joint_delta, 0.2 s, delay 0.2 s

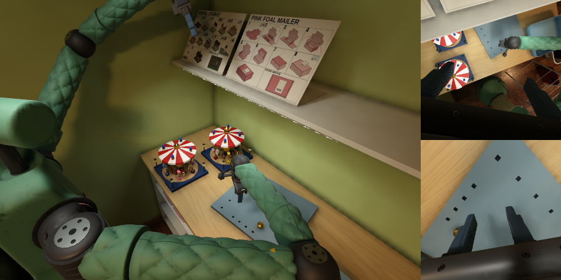R joints 91 59 -104 115 -96 78 -84, 687 -305 131, 0 0 -100, 64 77 0, 46. L joints 131 22 -87 74 127 -95 18, 739 -30 830, 12 -33 -94, -71 -69 15, 110. Torso joints 726. Base. Camera 88 -685 968, 60 55 -58, 66 -75 -4

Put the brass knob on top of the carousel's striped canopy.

R488571479473489473289500 L499501500502500501500500 T501 B500500500
